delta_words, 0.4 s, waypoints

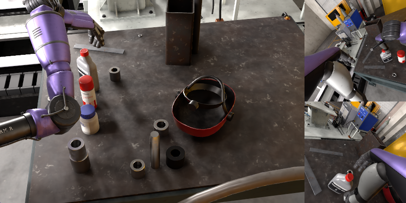R -355 1028 1438, 0 100 2, 74 -1 67, 113, tips 27 12 218, 37 152 219, 7 152 219, -21 152 213, -48 156 191. L -738 730 1394, 0 100 0, -61 0 -79, 168, tips 26 19 216, 37 -182 218, 7 -183 219, -22 -184 213, -49 -181 180. Camera 1292, -1 69 72, 100 2 0

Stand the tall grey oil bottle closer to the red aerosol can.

R left 16 up 48 near 39 tipnear 1 open 1t500500500m500500500r500500500l500500500 L right 0 tipaway 0t500500500i500500500m500500500r500500500
